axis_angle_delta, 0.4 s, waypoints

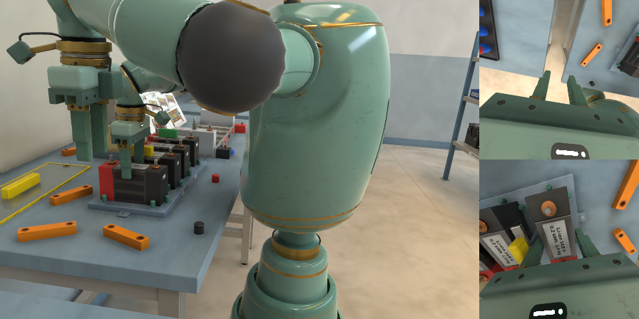R 402 85 95, 0 0 -100, 1 100 0, 61. L 330 385 234, 0 -1 -100, 1 -100 1, 34. Base. Camera 46 879 397, 12 -95 -30, -99 -15 5

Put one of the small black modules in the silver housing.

right position: 0.0 0.0 0.0; rotation: 0.20 0.81 0.56 0.7; gripper: 4.4
left position: 0.0 -0.1 0.0
base: 0.0 0.0 0.0
